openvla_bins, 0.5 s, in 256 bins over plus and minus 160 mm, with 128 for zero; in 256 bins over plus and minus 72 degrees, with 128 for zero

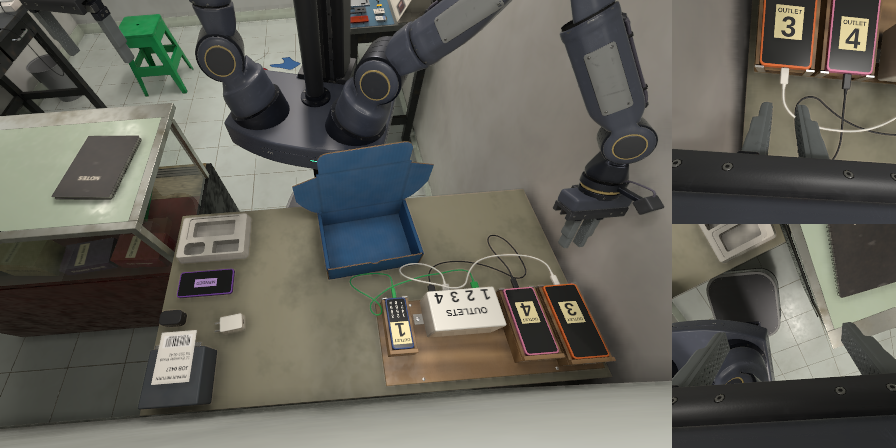R -436 -318 547, 4 50 87, -97 -20 15, 110. L 507 36 640, 6 81 59, -100 8 -1, 22. Base. Camera 742, -4 -50 -87

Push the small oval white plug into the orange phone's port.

done
